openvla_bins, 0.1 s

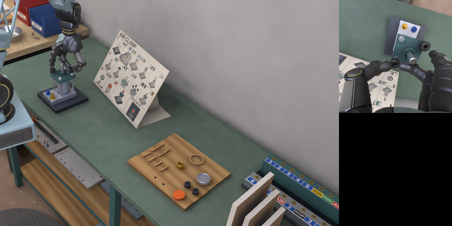R -444 -203 1840, -10 79 61, -81 -42 41, 16, tips 0 -22 158, 30 95 176, 0 18 161, -30 103 173. Camera 1187, 10 -78 -61

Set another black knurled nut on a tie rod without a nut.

128 130 130 128 128 128 2 128 128 128 128 128 128 128 128 128 128 128 128
